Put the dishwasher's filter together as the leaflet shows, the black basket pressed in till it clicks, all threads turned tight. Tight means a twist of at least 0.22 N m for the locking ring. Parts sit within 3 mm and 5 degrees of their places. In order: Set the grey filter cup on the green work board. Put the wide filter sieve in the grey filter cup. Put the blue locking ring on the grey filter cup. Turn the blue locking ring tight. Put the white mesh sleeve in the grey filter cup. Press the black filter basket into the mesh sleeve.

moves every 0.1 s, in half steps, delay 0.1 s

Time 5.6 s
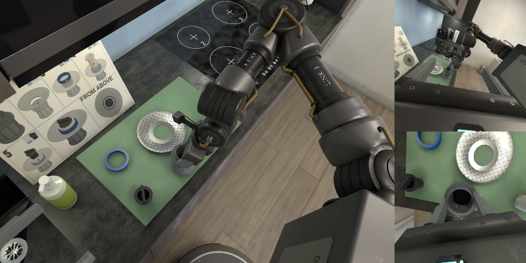C559 R508678337470595510529500596060e556590381 L460605271559510580580483443110e436637168

R500518502
hold
hold
hold
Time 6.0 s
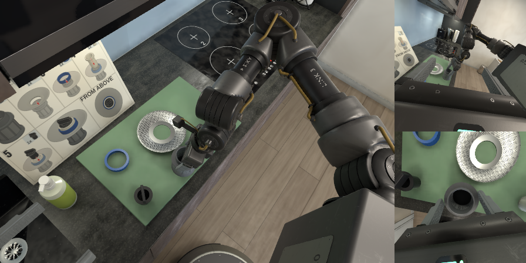C559 R508681337470595510529499596081e555594381 L461605271559510580580483443110e436637168

hold
hold
R504476500
R506454502496502502460e524456506
R502454520486504508460e578468523
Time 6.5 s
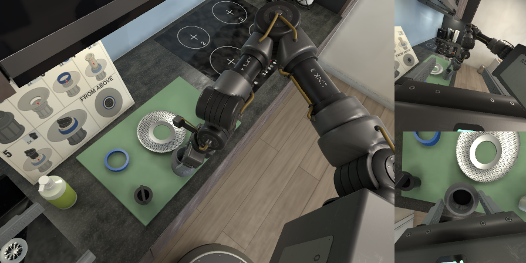C559 R508680337470595510529500596081e555593381 L460605271559510580580483443110e436637168

R496472544474508512460
R488492570460512518472
R483510588450514522500
R483520594446516524500
